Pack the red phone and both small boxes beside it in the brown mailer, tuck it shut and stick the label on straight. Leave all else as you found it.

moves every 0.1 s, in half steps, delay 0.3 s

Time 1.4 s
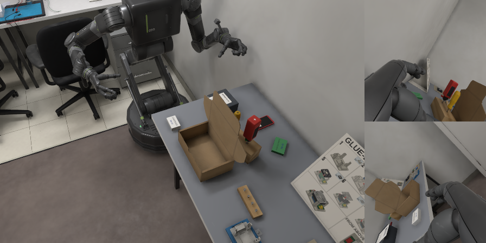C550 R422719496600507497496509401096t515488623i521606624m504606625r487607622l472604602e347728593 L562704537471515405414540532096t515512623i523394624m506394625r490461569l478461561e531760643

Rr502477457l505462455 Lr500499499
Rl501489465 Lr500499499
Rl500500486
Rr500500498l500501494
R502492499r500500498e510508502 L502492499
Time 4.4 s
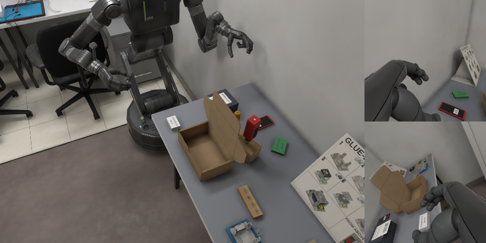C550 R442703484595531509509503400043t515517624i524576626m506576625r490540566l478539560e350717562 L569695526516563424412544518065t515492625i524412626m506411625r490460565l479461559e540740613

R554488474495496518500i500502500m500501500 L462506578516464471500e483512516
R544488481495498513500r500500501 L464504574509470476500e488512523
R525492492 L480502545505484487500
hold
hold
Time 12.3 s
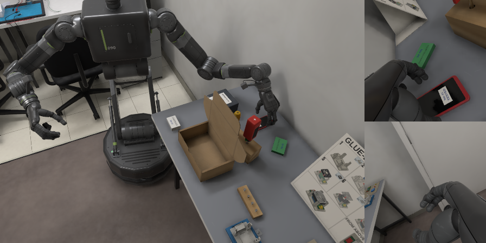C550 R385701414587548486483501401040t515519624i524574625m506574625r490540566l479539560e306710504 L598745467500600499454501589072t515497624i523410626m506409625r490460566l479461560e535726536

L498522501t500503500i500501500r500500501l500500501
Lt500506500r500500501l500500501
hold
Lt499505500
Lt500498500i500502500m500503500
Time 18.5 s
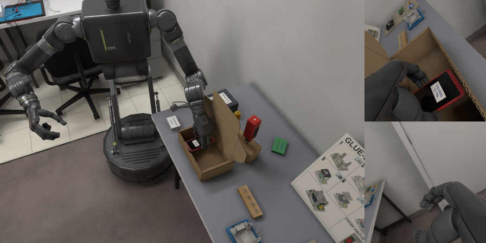C550 R385701413587548486483501401040t515519624i524574625m506574625r490540566l479539560e306710504 L521744430500600499456501590052t517488625i523420625m506421625r490457556l478459551e519733520

L500514500t499476496i500511499
hold
hold
hold
Lt500488499i499506500m500506499
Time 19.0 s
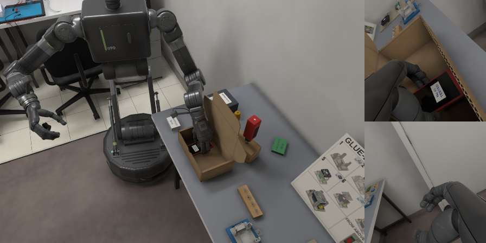C550 R384701414587548486483501401040t515519624i524574625m506574625r490540566l479539560e306710504 L521752430500600499455501589052t517488624i523420626m506421625r490457556l478459551e518735524

Lt501500500i499500500m500501500
Lt500501500i500499500m500499500
Lt500501500i500498500m500498500
Lt500502500i500498500m500498500
Lt500503500i500497500m500497500
Lt499506500i500495500m500494500r500501504l500500502
Lm500493500r500501503l500501503
Lt498505500m500494500r500502507l501502506
Lr500501504
L503480501t498502500l500500503
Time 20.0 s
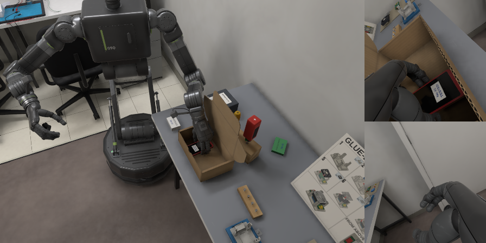C550 R384701414587548486483501401040t515519624i524574625m506574625r490540566l479539560e306710504 L521752430500600499455501589061t517491624i523415626m506416625r490458556l478459551e518735524

L503444501t499495500m500502500r500500504l500500503
L500410500t500486500i500504500m500507500r500500501l501500500
L493398505497502499500t501478499i500508500m500511499r500500498l501500498
L481398521493510503500t500504500i500498500m500499500r500500502l500500501
L462400543484524509500r500500502
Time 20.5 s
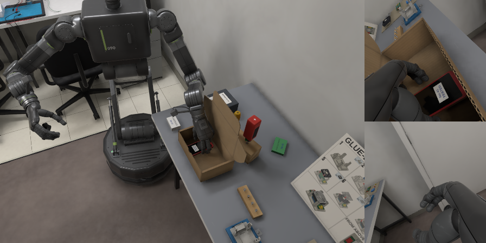C550 R385701414587548486483501401040t515519624i524574625m506574625r490540566l479539560e306710504 L521747430500600499455501589068t514495625i523413626m506411625r490459563l478460558e518734523

L451404563478534514500l500500502
L447412579476542519500r500500501l500500501
L458418590475546524500e516508548
L478422595477546527500e535498561
L507424597476540530500e550490581
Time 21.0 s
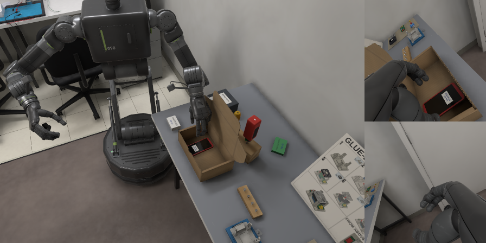C550 R384701413587548486484501401040t515519624i524574625m506574625r490540566l479539560e306710504 L514722437495599489468508594065t515493625i523412626m506413625r490459565l479461559e522731520

L539430596475528528500e542492587
L572442591476510526500e514504579
L598462580481492521500e490514563
L614490558488476518500e482516549
L624512529496466515500e488512533
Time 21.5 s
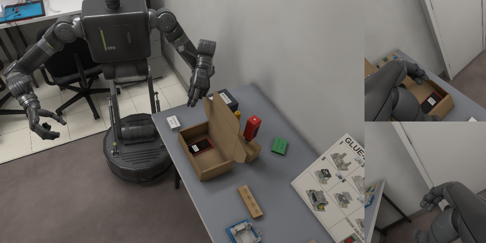C550 R385701414587548486484501401040t515519624i524574625m506574625r490540566l479539560e306710504 L511703460468591475497526597067t515494625i523412626m506412625r490459566l478461560e530731536

L627530502504462514500e497504519
L625544481511460510500e507496506
L620552466515460509500
L616556456516462506500
L614556451516462506500
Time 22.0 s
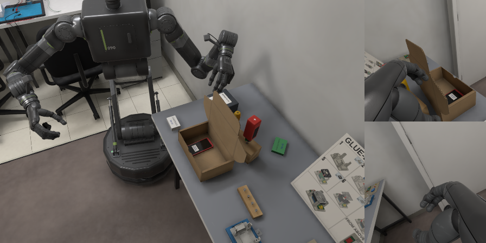C550 R385701414587548486483501401040t515519624i524574625m506574625r490540566l479539560e306710504 L538700471462583459475533591067t515494625i523412626m506412625r490459566l478461560e527734547

L612558445517462504500
L607560441516464502500
L603562440518464501500
L602562439520464500500
L602562439521464498500
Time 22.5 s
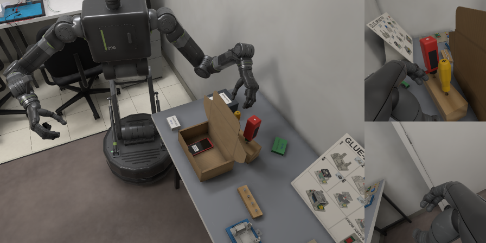C550 R385701414587548486483501401040t515519624i524574625m506574625r490540566l479539560e306710504 L567714461469586459445519581067t515494625i523412626m506412625r490459566l478461560e532730544

L602564439520462496500
L603564440521462493500
L597564443522462491500
L593562447523462488500
L577554456520468487500
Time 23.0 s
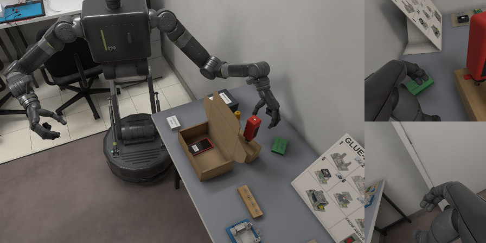C550 R385701414587548486483501401040t515519624i524574625m506574625r490540566l479539560e306710504 L592729446480592467423506564067t515494625i523412626m506412625r490459566l478461560e539721531

L546532476513482490500
L517512493504492494500
hold
hold
hold
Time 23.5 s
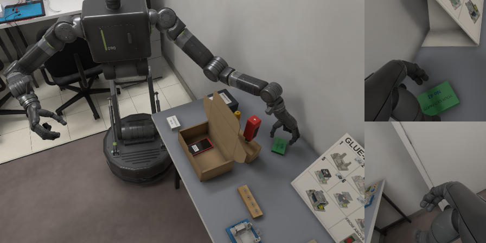C550 R385701413587548486483501401040t515519624i524574625m506574625r490540566l479539560e306710504 L613743434493598480410503543067t515494625i523412626m506412625r490459566l478461560e541708512

hold
L499518498t500497500i500502500m500502500
L499538498i500500499
L497544499t501493500i500502500m500504500r500500498l501500498
L500532500t500501500i500499500m500501500r500501500l501500500
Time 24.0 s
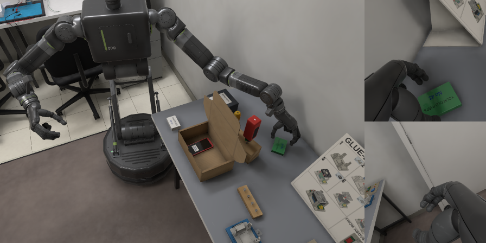C550 R385701414587548486483501401040t515519624i524574625m506574625r490540566l479539560e306710504 L613744434495598479409504542067t515494625i523412626m506412625r490459566l478461560e541708512

L498518501t500496500i500503500m500503500r500500499
Lt500502500i500502500m500499500r500500501l500500501
hold
Lt500499500i500502500m500503500
Lt500493500i500508500m500509500
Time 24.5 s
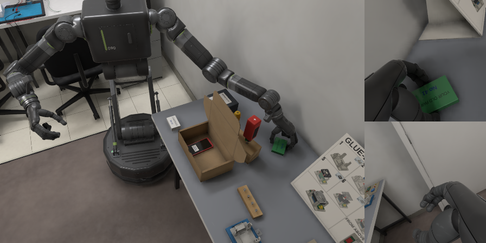C550 R385701414587548486483501401040t515519624i524574625m506574625r490540566l479539560e306710504 L613752434495598479409504542061t515491625i523413626m506415625r490460565l479461559e540709512

Lt500500499i501500500m500501500
Lt500494500i500502500m500501500r500500499l500500499
Lt501489499i500504500m500503499r500500497l500500497
Lt501484498i499508499m500507498
Lm500507499r500500497l501500497
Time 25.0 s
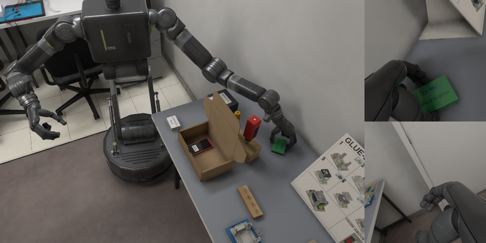C550 R385701414587548486483501401040t515519624i524574625m506574625r490540566l479539560e306710504 L613752434494598479409504542054t515488624i524418626m506419625r490460566l479461560e540710512

Lt500485498i499508499m500508499r500500497l501499498
L500498500l501499498
L500492500r500500497l500500498
L501486502l500500498
L501472502r500499497l500500498
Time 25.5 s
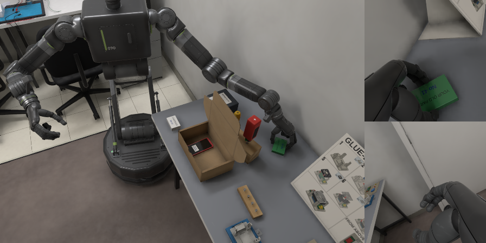C550 R385701414587548486483501401040t515519624i524574625m506574625r490540566l479539560e306710504 L613752434494598479409504542049t515485624i523421625m506421625r490460561l479460555e540710512

L501462502
L500450500l500499498
L498446501r499499498
L498462501
hold
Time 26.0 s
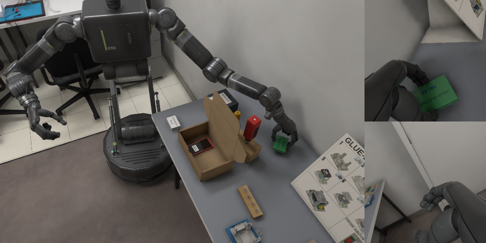C550 R385701414587548486483501401040t515519624i524574625m506574625r490540566l479539560e306710504 L613747434495598479409504542049t515485624i523421625m506421625r491459558l479460553e540709512

L498496501t501485498r500498499l500499499
hold
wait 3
L499498503
hold
hold
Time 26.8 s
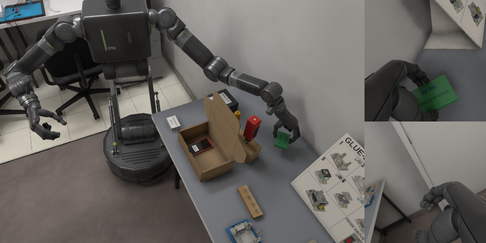C550 R385701414587548486483501401040t515519624i524574625m506574625r490540566l479539560e306710504 L613741434495598479409504542049t515485624i523421625m506421625r490457555l478458550e541708512

hold
L484450503483498496500
L466404506466496491500
L453378512457494486500
L447382514454494485500
L441384515454490485500
L436390514454488485500e455550511
L430392515456484484500
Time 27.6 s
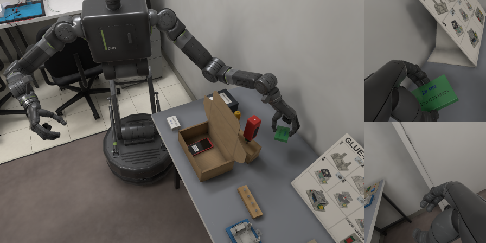C550 R385701414587548486484501401040t515519624i524574625m506574625r490540566l479539560e306710504 L608726434501592462409516538049t515485624i523421625m506421625r490457555l478458550e539715519

L425400513457482486500
L413406505460480489500
L404414495466480493500
L399418483472478497500
L400422471478478501500
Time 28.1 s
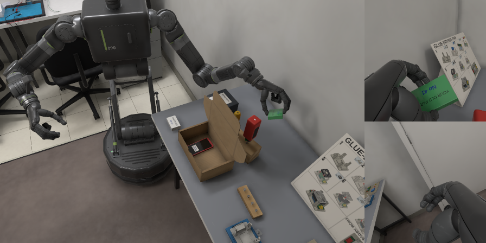C550 R385701414587548486483501401040t515519624i524574625m506574625r490540566l479539560e306710504 L593698437519570431410540516049t515485624i523421625m506421625r490457555l478458550e528728522

L400424460486478504500e438474411
L400428454492480508500e467458418
L397434448500480511500e492442425
L397446442506482513500e503432427
L396470440511482515500e486432428
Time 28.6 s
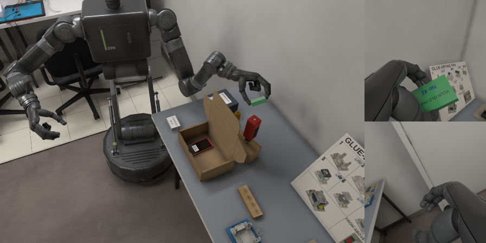C550 R385701414587548486483501401040t515519624i524574625m506574625r490540566l479539560e306710504 L569677432534553422410543489049t515485624i523421625m506421625r490457555l478458550e510729505

L396498440516484517500e455444432
L399528443519484520500e432458442
L410556447525486522500e427470457
L432584458527486523500e436486473
L454600470528486525500e451496486
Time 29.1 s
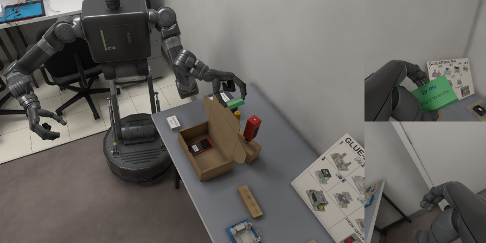C550 R385701413587548486483501401040t515519624i524574625m506574625r490540566l479539560e306710504 L543668418540561432409533476049t515485624i523421625m506421625r490457555l478458550e505714487

L479612481527486528500e466504497
L496618491525488528500e486506504
L511622500525488528500e497512508
L517624508525488528500e499512507
L516622513524486526500
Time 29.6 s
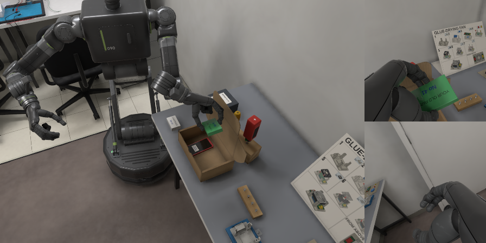C550 R384701413587548486483501401040t515519624i524574625m506574625r490540566l479539560e306710504 L526690408533582453407521470049t515485624i523421625m506421625r490457555l478458550e491711481

L515618515524486525500
L511614515519490518500e507516510
L507602512512494512500
L504590509507496506500
L502578506
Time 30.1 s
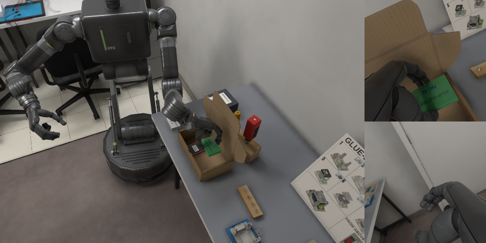C550 R384701413587548486483501401040t515519624i524574625m506574625r490540566l479539560e306710505 L528722410517596476408507462049t515485624i523421625m506421625r490457555l478458550e490714483

L502564504
L502552504
L501538502
L501526502
L501512502
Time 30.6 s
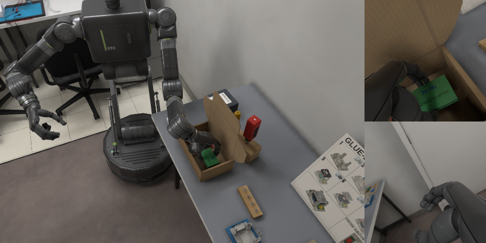C550 R384701413587548486483501401040t515519624i524574625m506574625r490540566l479539560e306710504 L529745412512598483409504459049t515485624i523421625m506421625r490457555l478458550e490719486

hold
hold
L503498501
hold
Lt501493499i500503500m499504499
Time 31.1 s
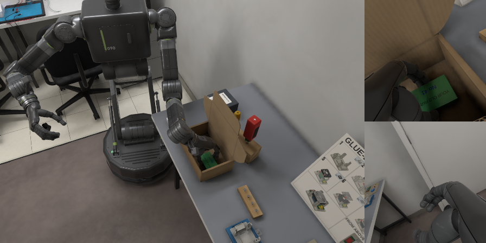C550 R384701413587548486483501401040t515519624i524574625m506574625r490540566l479539560e306710504 L529751412512598483409504459049t515485624i523421625m506421625r490457555l478458550e489720488

Lt501500500i500501500m500501500
L501498502t500501500i500499500m500499500
Lt500501500i500498500m500498500
Lt499501500i500497500m500497500
Lt500502500i500497500m500497500
Lt500503500i500497500m500497500
Lt500503500r500501502l500501501
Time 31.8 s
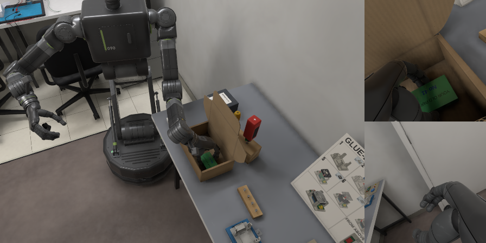C550 R384701413587548486483501401040t515519624i524574625m506574625r490540566l479539560e306710504 L529751412512598483409504459053t515487624i523419625m506419625r490457555l478458550e489720488

Lr500502506l501502505
Lr500502504l500502504
L501478502r500503504l501502506
L501442502r500502503
L503414501497502499500r500501503l501501504
L502404499497504497500r500500502
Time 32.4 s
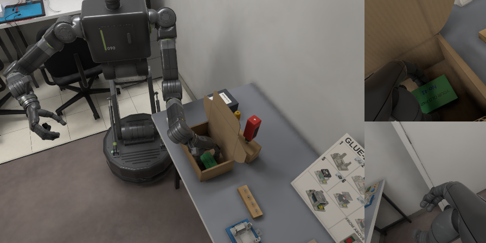C550 R384701413587548486483501401040t515519624i524574625m506574625r490540566l479539560e306710504 L529751412512598483409504459060t515491624i523416625m506416625r490459560l478460555e489720488

L498418496492514491500r500500502
L493438494481526482500r500500502
L483458501478538475500e512552549
L469466513478542470500r500499501
L453472527480544469500
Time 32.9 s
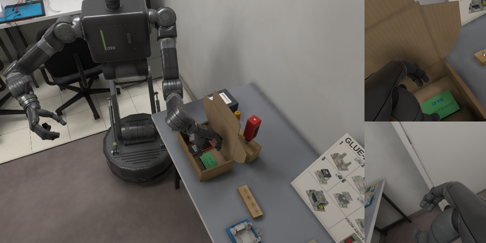C550 R384701413587548486484501401040t515519624i524574625m506574625r490540566l479539560e306710504 L529731411515596477406506465060t515491624i523416625m506416625r490461564l479461559e490717485

L442476538484544468500
L435478546486546467500
L433482551488546468500
L432482553491546469500e545536583
L430480554493546468500e557522576
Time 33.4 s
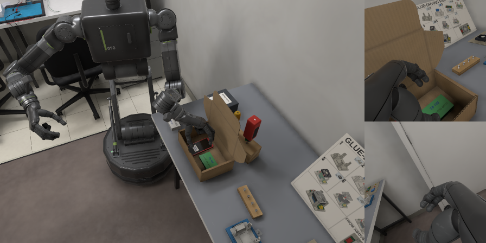C550 R384701413587548486484501401040t515519624i524574625m506574625r490540566l479539560e306710504 L519723415526585454404528498060t515491624i523416625m506416625r490460566l479461559e493731501

L430478554495546467500e555514568
L429476552495546469500e548508560
L445480539498538475500
L471488519
hold
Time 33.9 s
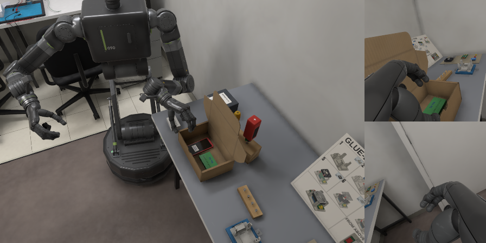C550 R385701414587548486484501401040t515519624i524574625m506574625r490540566l479539560e306710504 L500718428526573437422555531060t515491624i523416625m506416625r490460566l479461559e503740520

hold
L504500500500500500500
hold
hold
B501498503
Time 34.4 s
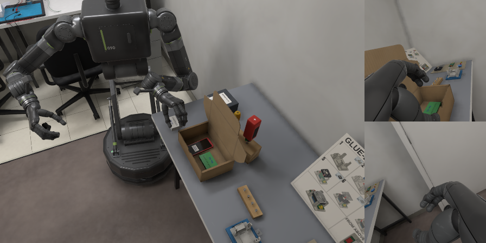C550 R384701414587548486483501401040t515519624i524574625m506574625r490540566l479539560e306710505 L494715432524571434432561540060t515491624i523416625m506416625r490460566l479461559e508740526

L502500499 B502494508
B504489515
B506485521
B507480528
B509476533
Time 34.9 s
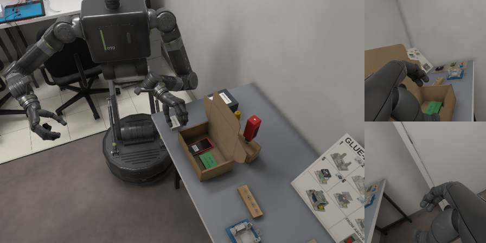C550 R385701412587548487485501401040t515519624i524574625m506574625r490540566l479539560e306710503 L495715432525571434431561539060t515491624i523416625m506416625r490460566l479461559e507740526

B511472538
B512469543
B514466549
B516462555
B517458560
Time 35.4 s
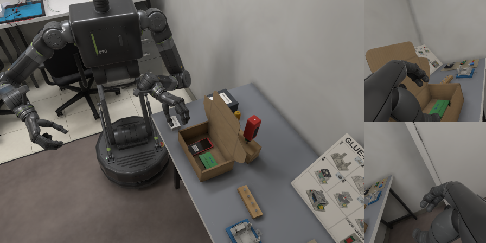C550 R390701401588548498497501400040t515519624i524574625m506574625r490540566l479539560e301710483 L497715434533571437427561531060t515491624i523416625m506416625r490460566l479461559e498740529

B518455563
B520452566
B521450570
B523447575
B523446577
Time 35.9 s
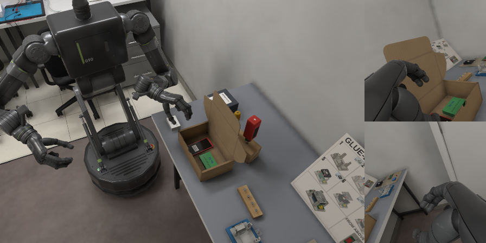C550 R403701383586548517519501402040t515519624i524574625m506574625r490540566l479539560e298710445 L500715439546571446422561514060t515491624i523416625m506416625r490460566l479461559e481740531

B525443581
B525444581
B525442583
B526441584
B527440586
